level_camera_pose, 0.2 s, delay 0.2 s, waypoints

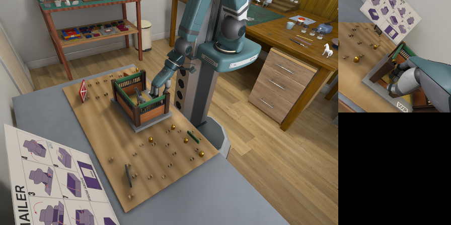R -4 572 670, 1 100 -2, -82 -1 -57, 14, tips 15 32 125, 24 61 126, 7 61 125. Base. Camera 653, 4 70 71, 100 -6 0
R499643418501600498418499443014t500500500i500500500m500500500 B500500500

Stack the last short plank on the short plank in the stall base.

R499624417500600498418499443015t500499500
